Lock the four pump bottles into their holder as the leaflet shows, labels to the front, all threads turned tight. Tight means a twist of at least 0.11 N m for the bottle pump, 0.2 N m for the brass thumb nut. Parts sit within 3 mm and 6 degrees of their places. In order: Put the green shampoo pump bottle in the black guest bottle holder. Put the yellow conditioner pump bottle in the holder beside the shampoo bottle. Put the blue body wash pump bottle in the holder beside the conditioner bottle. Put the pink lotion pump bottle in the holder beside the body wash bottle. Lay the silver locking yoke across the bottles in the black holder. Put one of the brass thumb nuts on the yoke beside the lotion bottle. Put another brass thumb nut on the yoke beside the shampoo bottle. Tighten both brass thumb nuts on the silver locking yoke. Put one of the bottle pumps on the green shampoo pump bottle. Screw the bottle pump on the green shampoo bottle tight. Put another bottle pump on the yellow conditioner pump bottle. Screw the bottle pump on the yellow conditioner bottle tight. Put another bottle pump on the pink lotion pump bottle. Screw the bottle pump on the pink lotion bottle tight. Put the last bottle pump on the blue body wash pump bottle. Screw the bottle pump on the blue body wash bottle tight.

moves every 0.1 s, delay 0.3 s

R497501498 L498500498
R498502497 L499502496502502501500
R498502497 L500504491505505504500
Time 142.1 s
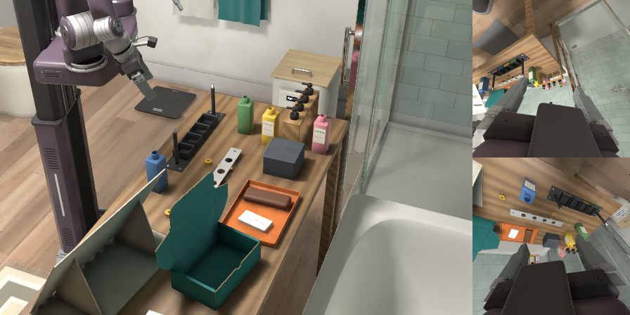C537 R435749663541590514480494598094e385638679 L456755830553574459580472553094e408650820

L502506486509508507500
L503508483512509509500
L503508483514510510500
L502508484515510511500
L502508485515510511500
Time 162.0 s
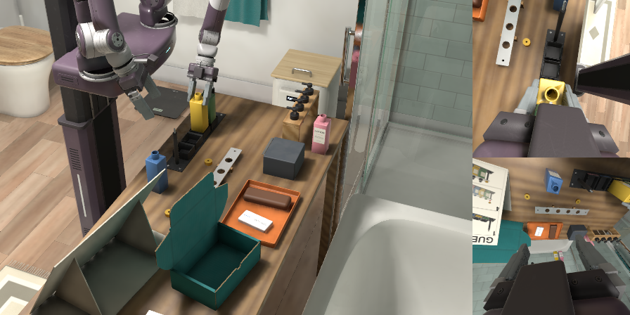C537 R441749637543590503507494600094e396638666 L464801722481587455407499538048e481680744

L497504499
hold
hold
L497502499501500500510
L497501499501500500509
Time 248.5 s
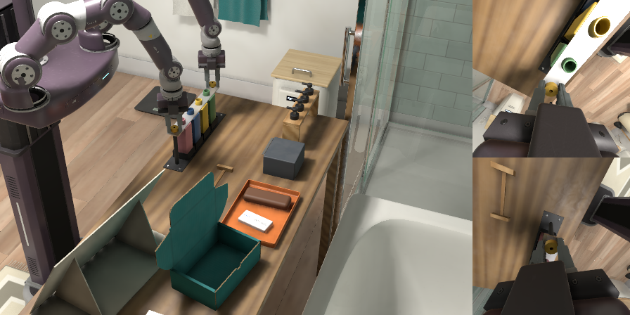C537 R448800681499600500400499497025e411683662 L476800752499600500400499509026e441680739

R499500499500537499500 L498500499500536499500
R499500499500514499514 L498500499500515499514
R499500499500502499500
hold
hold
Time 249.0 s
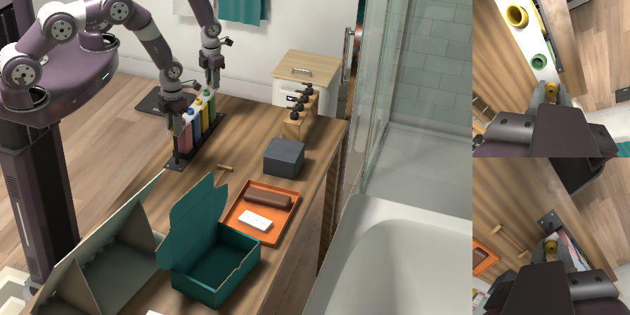C537 R448800681499600500434500575025e411683662 L477800752500600500443500582028e441680739

R497501500500496500500 L497499499500495500500
R497501499500475500500 L497499499500475500500
R497500499500453500500 L498500499499453500500
R498500499500441500500 L499500499499441500500
R498500499500439500500 L498500499500439500500
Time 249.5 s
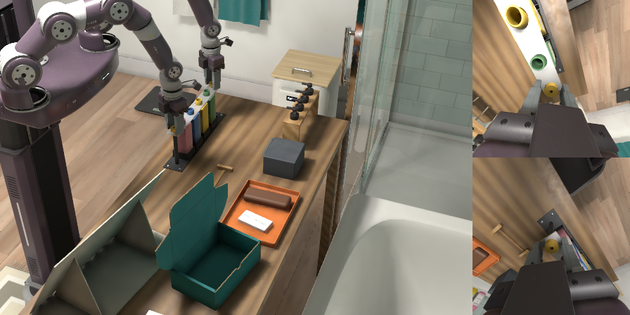C537 R448800681500600500431500572039e411683662 L476800752500600499439500579039e441680739

R498501499500438500500 L498499499500438500500
R498500499500438500500 L498499499499438500500
R498500499500439500500 L498499499499439500500
R498500499500439500500 L498500499499439500500
R498501499500439500500 L498500499500439500500
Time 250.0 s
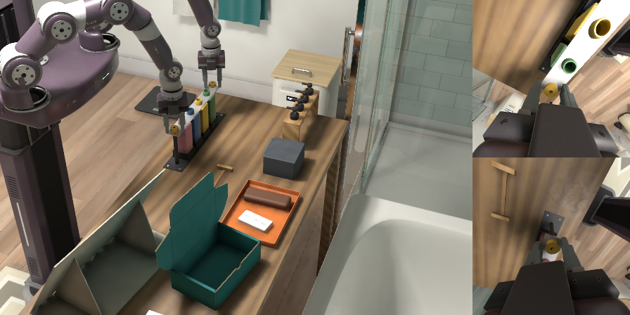C537 R448800681499600500403499475039e411683662 L477800751500600500401500486039e441680739

R498500499500439500500 L498500500499439500500
R498500499500438500500 L498500499499438500500
R498500499500439500500 L498500499499439500500
R498501499500439500500 L498499499499439500500
R498501499500439500500 L498499499499439500500
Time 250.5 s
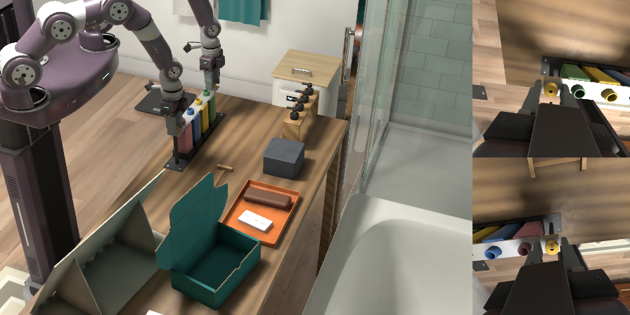C537 R448800681500600500479500402039e411683662 L477800752501600499469499405039e441679739

R497501499500438500500 L497500499499438500500
R497500499500438499500 L497500499499438501500
R498500499500439499500 L498500500499439500500
R498500499499439500500e509510504 L498500499499439500500e505514502
R498500499499439500500 L498500499499439500500
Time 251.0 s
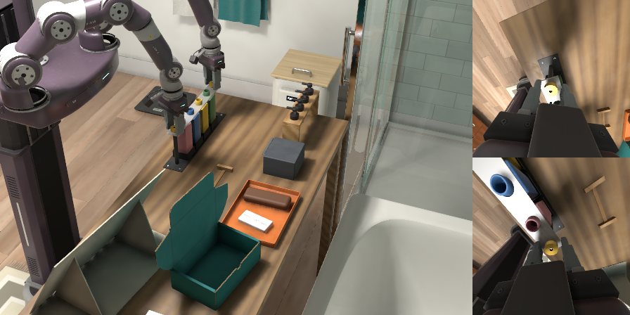C537 R448800681499600500579501438039e411683662 L476800751500600499571499430039e441679739

R498501500500439500500 L498499499500439500500
R497501499500439500500 L498500499500439500500
R498500499500438499500 L498499499500438500500
R498500499500439499500 L498499499499438500500
R498500499500439500500 L498500499499439500500
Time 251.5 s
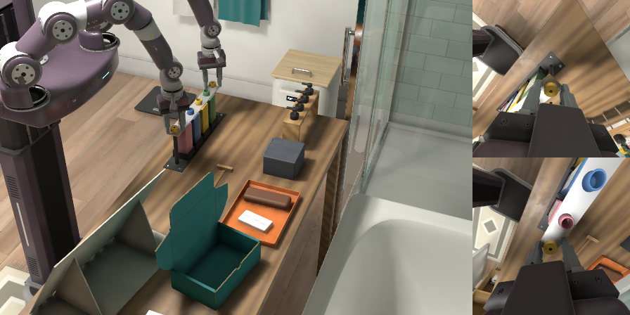C537 R448800681499600500591501542039e411683663 L476800751500600499595500532039e440680739

R498500499500439500500 L498500500500439500500
R498500499500442500500 L498500500500443500500
R498501499500463500500 L498499499500463499500
R497501499500485500500 L498499499500485499500
hold
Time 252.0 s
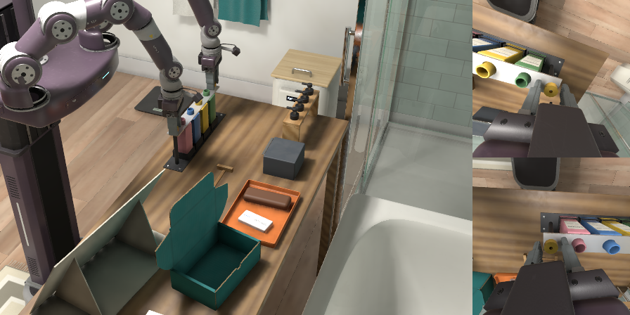C537 R448800681500600500504500600039e411683662 L476800752500600499515501599039e441680739

L498500499
R498500499500501499473 L498500499500501500473
hold
L498500499500500500500
R498500499500500500500
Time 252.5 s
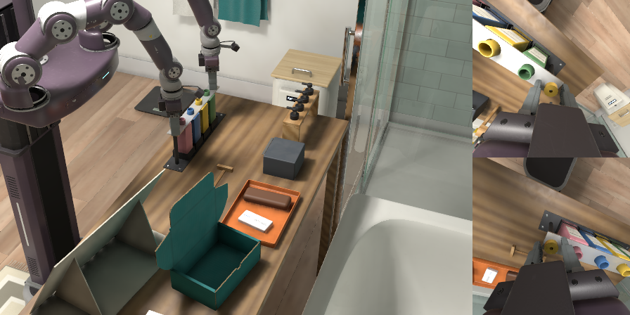C537 R448800681499600500481500598034e411683662 L477800752500600499492501600039e441680739

R498500500500504500500 L498500499500504500500
R498500500500525500500 L498500499500525500500
R498500500501547499500 L497500499501547501500
R498500500501559499500 L497500499501559500500
R498500500501562500500 L498500499501561500500
R498500500501563500500 L498500499500562500500
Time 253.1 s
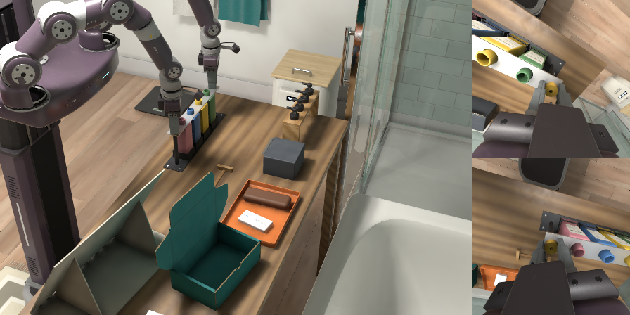C537 R448800680500600500504500600025e411683662 L477800752500600499515501599025e441680739

R498500500501562500500 L498500499500562500500
R498500501501562499500 L498500499500562500500
R499500501501562499500 L498500499500561499500
R499500501502562499500 L498500499500561499500
R499500501502562499500 L498500499501562499500
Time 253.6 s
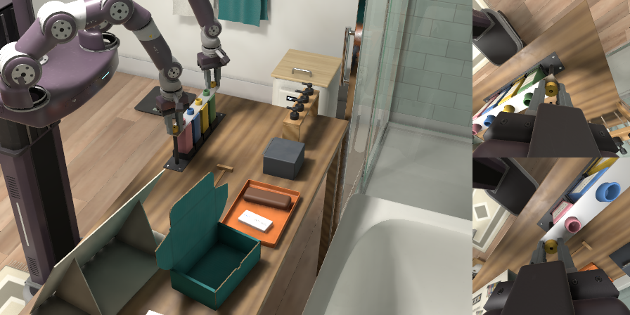C537 R448800680500600499591500542025e411683662 L476800751499600499595501531025e441680739

R500500501501562499500 L498500499501562499500
R500500501501562499500 L498500499500561500500
R500500501501562499500 L498500499500561500500
R500500501501562499500 L498500499500561500500
R500500501501562499500 L498500499500561500500
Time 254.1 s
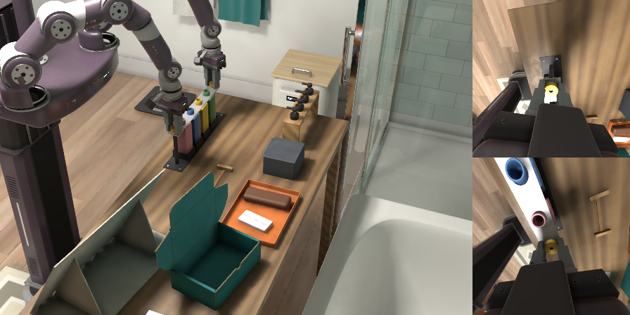C537 R448800680500600499578500438025e411683662 L476800752500600500570500428025e441680739

R500500500501563499500 L498500499500562499500
R501500500501562499500 L498500499500562499500
R501500500501562499500 L498500499501561499500
R501500500501562498500 L498500499501562500500
R500500499501562498500 L498500499501562500500
